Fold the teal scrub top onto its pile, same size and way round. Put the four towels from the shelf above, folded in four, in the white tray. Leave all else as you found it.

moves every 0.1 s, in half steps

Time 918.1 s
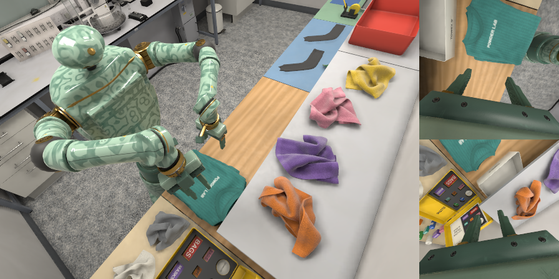C556 R474645301536591481584477549038e383605317 L481678365500600500420500560076e478624438

L530564507
L529558506
L518536504
L506512501
L498500501500500500500
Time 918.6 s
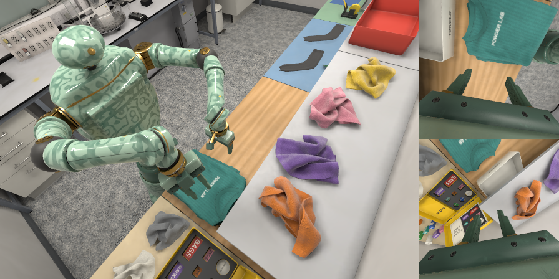C556 R474645301536591481584477549038e383605317 L488692366501600500420500560076e479632438

hold
R497504502501502502532 L498500501
R486532505505514504500 L504512505
R474560509509526506500 L507526510
R467574509512530506500 L508534514
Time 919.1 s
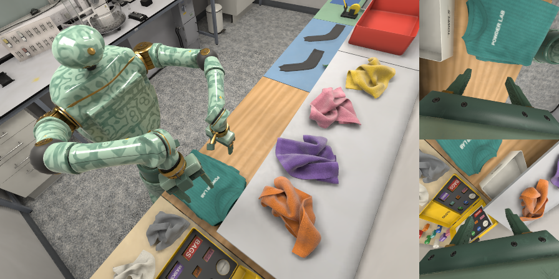C556 R471652302532593481589477540070e382606315 L488695367500600500420500560076e480634439

R466576511512532506500 L508536514
R466576511512532506500 L508534514
R466576511512532506500 L509534516
R466576511512532506500 L509534516
R467576512512532506500 L508536514
